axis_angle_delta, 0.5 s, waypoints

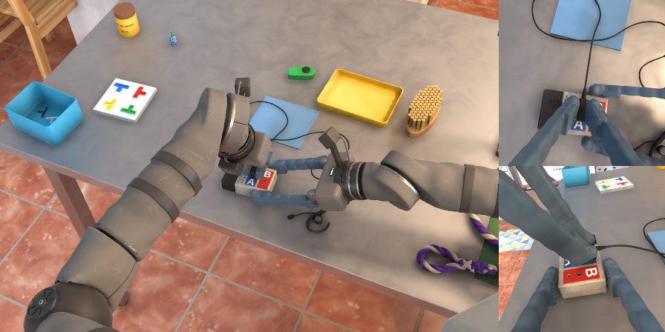R 629 32 22, 58 71 -40, 78 -63 0, 54. L 649 50 51, 32 -26 -91, -63 -78 0, 8. Camera -1 226 896, 60 -16 -78, -32 -95 -6

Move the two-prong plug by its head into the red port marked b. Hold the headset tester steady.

right position: -0.2 -0.1 -1.0; rotation: -0.74 0.62 -0.24 0.3; gripper: 4.4
left position: 0.1 0.1 2.2; rotation: 0.77 0.16 -0.62 0.1; gripper: 0.0
